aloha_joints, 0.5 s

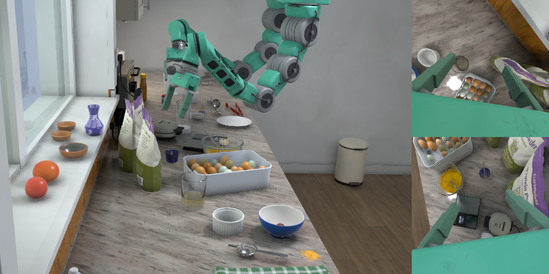R joints -11 13 27 88 139 165 -138, 476 -19 343, -1 50 -87, 100 5 1, 104. L joints 32 26 9 96 125 142 -58, 501 550 347, 32 19 -93, 50 -87 0, 104. Torso joints 610. Base. Camera 515 2206 810, -7 -94 -32, -100 6 4
[0.565, 0.458, 0.162, 1.683, 2.186, 2.482, -1.005, 1.00, -0.197, 0.232, 0.478, 1.535, 2.423, 2.880, -2.408, 1.00, 0.610, 0.000, 0.000, 0.000]

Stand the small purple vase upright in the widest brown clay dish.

[0.567, 0.459, 0.161, 1.683, 2.189, 2.481, -1.004, 1.00, -0.197, 0.235, 0.476, 1.535, 2.425, 2.878, -2.406, 1.00, 0.610, 0.009, 0.016, -0.058]
